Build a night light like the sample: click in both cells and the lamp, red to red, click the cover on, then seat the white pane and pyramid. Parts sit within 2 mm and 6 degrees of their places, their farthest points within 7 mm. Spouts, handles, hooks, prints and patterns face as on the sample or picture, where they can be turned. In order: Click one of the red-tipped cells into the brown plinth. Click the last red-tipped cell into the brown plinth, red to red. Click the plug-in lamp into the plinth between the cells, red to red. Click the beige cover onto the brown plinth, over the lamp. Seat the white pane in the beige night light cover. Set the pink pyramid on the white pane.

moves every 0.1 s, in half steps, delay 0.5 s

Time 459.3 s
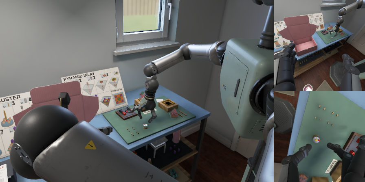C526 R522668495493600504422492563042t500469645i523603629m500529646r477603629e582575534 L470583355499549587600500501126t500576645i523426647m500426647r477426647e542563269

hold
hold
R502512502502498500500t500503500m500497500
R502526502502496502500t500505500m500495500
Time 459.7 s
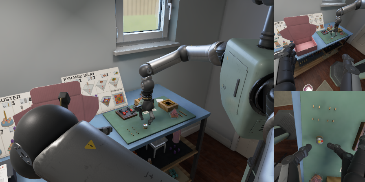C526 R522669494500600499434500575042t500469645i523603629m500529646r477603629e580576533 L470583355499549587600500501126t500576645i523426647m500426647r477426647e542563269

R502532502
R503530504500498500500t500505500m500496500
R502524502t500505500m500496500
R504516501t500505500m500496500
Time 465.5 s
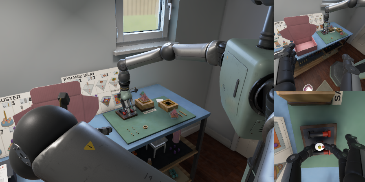C526 R490672531503600500558499418017t500483644i523578645m500518645r477578645e555571518 L470583354499548587600500501126t500576645i523426647m500426647r477426647e542563269

R509526502
hold
hold
R506512501t500516493m500472488
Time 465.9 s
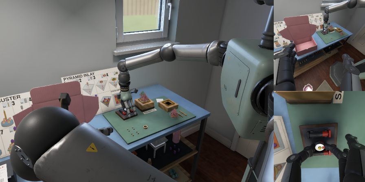C526 R490674531503600501558499419017t500483643i523578645m500518645r477578645e553572517 L470583354499548588600500501126t500576645i523426647m500426647r477426647e542563269

R506502501t500506498m500490497
R507498503t500500499m500500501
R507496503t500500499m500501500
R506494501t500499500
R506490499m500500499
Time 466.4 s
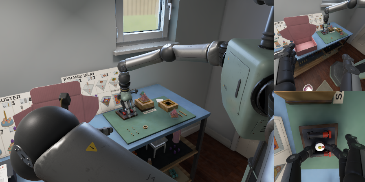C526 R491674531503600500558499419017t500483643i523578645m500518645r477578645e554572517 L470583354499548587600500501126t500576645i523426647m500426647r477426647e542563270

R504482499t500498500m500501499
R504472501t500492501i500508496m500507500r500508496
R513462502505494505500t500486501i500514492m500511501r500514492
R521454504513488512500t500485501i500514492m500513501r500514492
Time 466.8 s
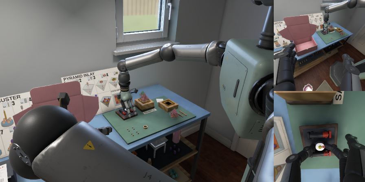C526 R491673531504600500558498419022t500481643i523578645m500521646r477578645e554571518 L470583355499549587600500501126t500576645i523426647m500426647r477426647e542563269

R534458507518482519500t500485501i500513491m500513501r500513491
R545464511523478522500t500486500i500512491m500513500r500512491
R556470513531472522500t500486500i500510492m500513500r500510492
R566472515537464523500t500487500m500512500
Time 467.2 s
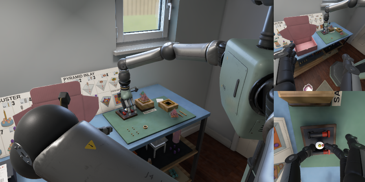C526 R492668531502600502559500420033t500475644i523584642m500526646r477584642e558568522 L470583355499549587600500501126t500576645i523426647m500426647r477426647e542563269

R579474519543456522500t500487500i500504497m500512500r500504497
R594476524551450519500t500487500m500512500
R601480525553450510500t500487500m500512500
R599482525550452504500t500488500m500512500
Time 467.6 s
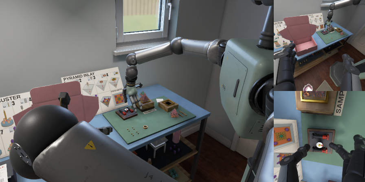C526 R499661534488598516568520430060t500461645i523597633m500539647r477597633e578563534 L470583355499549587600500501126t500576645i523426647m500426647r477426647e542563269

R586488522542460498500t500487500m500512500
R578492521537468493500m500509500
R569496521532470487500t500492500
R569500521529472484500t500494500
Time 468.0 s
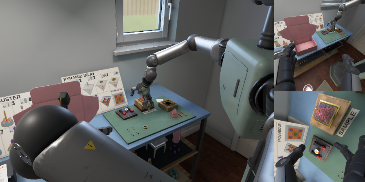C526 R519655540463582543582551474092t500445645i523603629m500555647r477603629e606561541 L470583355499549587600500501126t500576645i523426647m500426647r477426647e542563269

R576502524531470480500t500498500e560478486 Le498500502
R585506526529466474500t500499500e556474485
R596518532527462462500e546468485
R596530532522462457500e530472486
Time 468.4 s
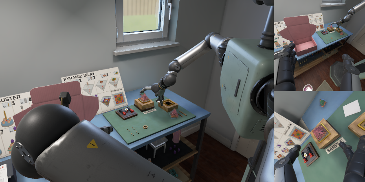C526 R536653545454570554587548511116t500433645i523603629m500567647r477603629e628556540 L470583355499549587600500501126t500576645i523426647m500426647r477426647e542563270

R576544526515470460500e513486495
R553550518506478468500
R526542509500488482500
R511528502
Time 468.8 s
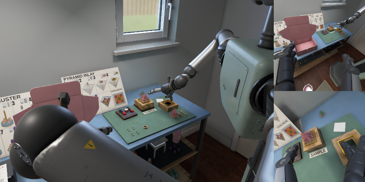C526 R552654550454567558589528537119t500431645i523603629m500568647r477603629e640550536 L470583355499549587600500501126t500576645i523426647m500426647r477426647e542562269

R506514499502500498500
R504506497
R504500499500500500500
R502498500
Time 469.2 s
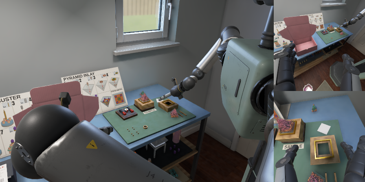C526 R567665556462574555582500557119t500430645i523603629m500568647r477603629e640549536 L470583355499549587600500501126t500576645i523426647m500426647r477426647e542563270

hold
hold
hold
hold
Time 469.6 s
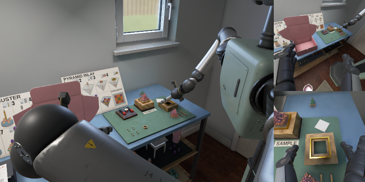C526 R567667556462574555582499557119t500430645i523603629m500568647r477603629e639550537 L470583355499549587600500501126t500576645i523426647m500426647r477426647e542563270

hold
hold
R502498498
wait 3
R504512499t500504500m500497500
R504524501t500506500m500495500
R502530502502502500500t500505500
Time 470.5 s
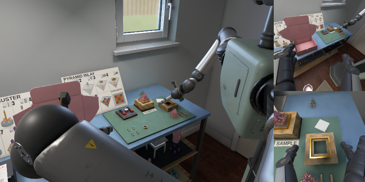C526 R567667556462574555582499557119t500430645i523603629m500568647r477603629e639550537 L470583355499549587600500501126t500576645i523426647m500426647r477426647e542563270

R502530500t500503500m500496500
R504524499t500502500m500496500
R504514499t500502500m500496500
R504506499t500503500m500496500
R502502498t500503500m500496500
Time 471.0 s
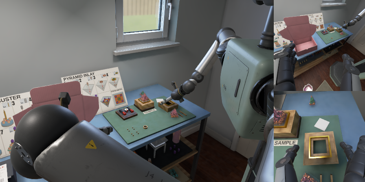C526 R567670556463574556582499557112t500434645i523603629m500564647r477603629e635552538 L470583355499549587600500501126t500576645i523426647m500426647r477426647e542563270

Rt500503500m500496500
Rt500503500m500496500
Rm500493501
Rt500514501i500496503m500477500r500496503
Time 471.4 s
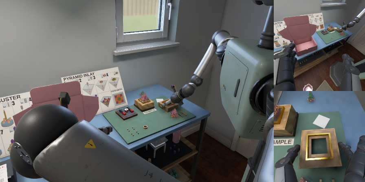C526 R567675556463574556583499556104t500437645i523603629m500559647r477603629e631555539 L470583355499549587600500501126t500576645i523426647m500426647r477426647e542563270

Rt500525501i500494505m500461497r500494505
Rt500529500i500494505m500457495r500494505
Rt500531499i500494505m500456493r500494505
Rt500531499i500494505r500494505
Ri500493505r500493505
Ri500493505r500493505
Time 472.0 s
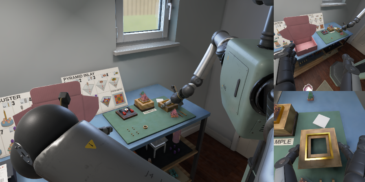C526 R567675556463574556583499556097t500440645i523600632m500555647r477600632e631555539 L470583355499549587600500501126t500576645i523426647m500426647r477426647e542563270

hold
R502498500i500494503r500494503
R502486500
R500472498
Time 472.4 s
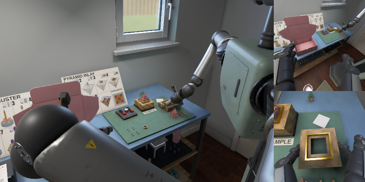C526 R567675556463574556583499556096t500441645i523593637m500555647r477593637e631555539 L470583355499549587600500501126t500576645i523426647m500426647r477426647e542563270

R493448495501498504500i500495503r500495503
R482426491504498507500i500494503r500494503
R460414483506498511500
R434410474507496513500
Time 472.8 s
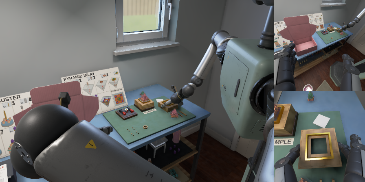C526 R567675556463574556583499556096t500441645i523585642m500555647r477585642e632554539 L470583355499549587600500501126t500576645i523426647m500426647r477426647e542563270

R412418469507496515500
R400430467507496515500
R399450465506498511500
R401464465504498507500
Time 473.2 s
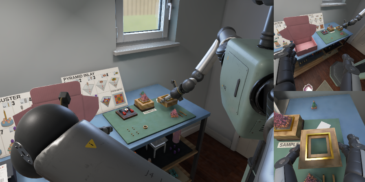C526 R562660554459571557582502557096t500441645i523580644m500555647r477580644e639548536 L470583355499549587600500501126t500576645i523426647m500426647r477426647e542563270

R412476469
R423484472
R430490475
R430496475499500496500
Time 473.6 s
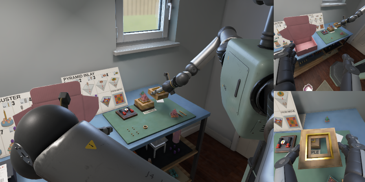C526 R541645547451564559580507559096t500441645i523579645m500555647r477579645e635551538 L470583355499549587600500501126t500576645i523426647m500426647r477426647e542563270

R417506472498500492500
R406516468496502489500e352532483
R401538465495504485500e347534467
R408556467495504483500e365534457
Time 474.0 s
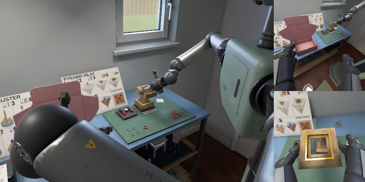C526 R521642540450563559580508560096t500441645i523579645m500555647r477579645e618559541 L470583355499549587600500501126t500576645i523426647m500426647r477426647e542563269

R436572474493502485500
R464568485494502491500
R489552494
R500530498500500498500
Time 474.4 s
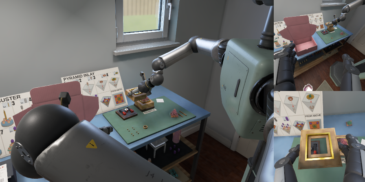C526 R500648533457569557581502558096t500441645i523579645m500555647r477579645e589566538 L470583355499549587600500501126t500576645i523426647m500426647r477426647e542563269

R502514500
R502506500
hold
hold
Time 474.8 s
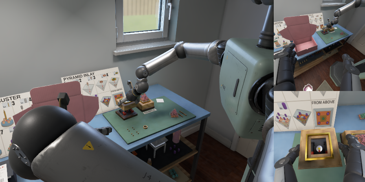C526 R492661530462574556582499557096t500441645i523579645m500555647r477579645e574572531 L470583355499549587600500501126t500576645i523426647m500426647r477426647e542562269

hold
hold
hold
hold
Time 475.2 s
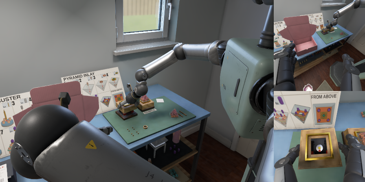C526 R492663530462574556582498557096t500441645i523579645m500555647r477579645e574573531 L470583355499549587600500501126t500576645i523426647m500426647r477426647e542562269

R502508498
R504518497498500500500
R504524499
R502524502
R504522499
R504518497
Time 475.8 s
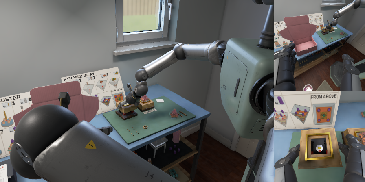C526 R492663530462574556582499557096t500441645i523579645m500555647r477579645e574573531 L470583355499549587600500501126t500576645i523426647m500426647r477426647e542562269

R502514500
R502514500
R502514500
R502516500
